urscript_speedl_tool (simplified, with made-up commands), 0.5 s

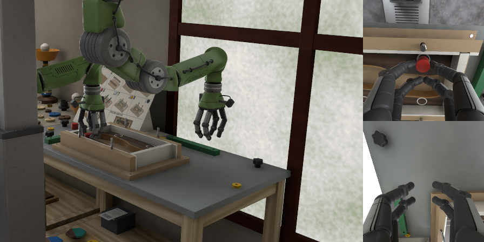R 117 439 1591, 0 100 0, -69 0 -73, 36, tips 18 -26 146, 18 26 147, -18 26 146, -18 -26 146. L -305 482 1683, 0 100 0, -73 0 68, 22, tips 18 18 146, 18 -21 146, -18 -7 143, -18 7 143. Base. Camera 1333, 1 24 97, 100 -4 0

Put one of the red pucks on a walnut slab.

right: speedl(in_tool([0.000, 0.000, 0.000, 0.00, 0.00, 0.00]), a=5)
right: rq_move(181)
right: set_thumb([0.000, 0.000, 0.000])
right: set_index([0.000, 0.000, 0.000])
right: set_middle([0.000, 0.000, 0.000])
right: set_ring([0.000, 0.000, 0.000])
left: speedl(in_tool([0.000, 0.000, 0.011, 0.00, 0.00, 0.00]), a=5)
left: rq_move(204)
left: set_thumb([0.000, 0.023, 0.007])
left: set_index([0.000, -0.030, 0.009])
left: set_middle([0.000, -0.005, 0.001])
left: set_ring([0.000, 0.005, 0.001])
set_base([0.000, 0.000, 0.000])
